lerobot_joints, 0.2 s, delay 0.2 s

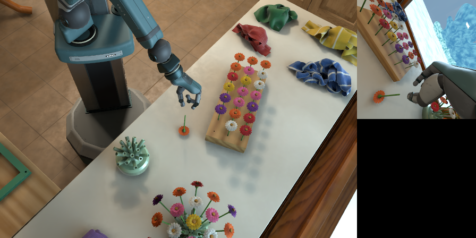R joints -44 18 121 0 -26, 443 364 198, 27 -11 -96, 43 90 2, 12, tips 15 28 124, 15 66 126, 6 43 74. Torso joints 618. Base. Camera 1047 192 1177, -49 11 -87, 18 98 3
{"j1.pos": -43.7, "j2.pos": 18.2, "j3.pos": 120.8, "j4.pos": -0.4, "j5.pos": -26.3, "grip.pos": 12, "thumb_x.pos": 14.6, "thumb_y.pos": 27.9, "thumb_z.pos": 123.7, "index_x.pos": 15.3, "index_y.pos": 65.9, "index_z.pos": 126.5, "middle_x.pos": 6.3, "middle_y.pos": 43.4, "middle_z.pos": 73.9, "t1.pos": 617.9, "forward.pos": 0.0, "left.pos": 0.0, "turn_left.pos": 0.0}

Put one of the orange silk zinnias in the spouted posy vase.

{"j1.pos": -45.8, "j2.pos": 20.2, "j3.pos": 127.7, "j4.pos": -13.7, "j5.pos": -43.9, "grip.pos": 12, "thumb_x.pos": 14.6, "thumb_y.pos": 28.2, "thumb_z.pos": 124.6, "index_x.pos": 14.9, "index_y.pos": 65.6, "index_z.pos": 125.6, "middle_x.pos": 6.3, "middle_y.pos": 43.4, "middle_z.pos": 74.0, "t1.pos": 617.9, "forward.pos": 0.0, "left.pos": 0.0, "turn_left.pos": 0.0}
